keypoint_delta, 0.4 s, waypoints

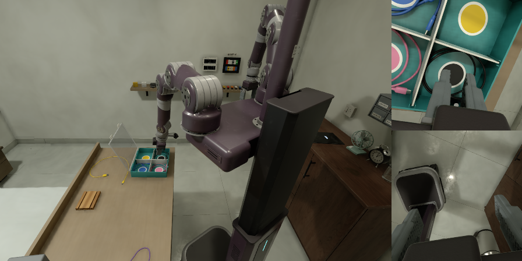R 345 458 1128, 0 100 0, 81 0 59, 94. L -198 744 941, -21 95 21, -20 -26 95, 18. Base. Camera 815, 2 53 85, 100 -4 0

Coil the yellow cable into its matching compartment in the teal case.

R500500500500500500500500500 L487475484475503465522503498 B500500500
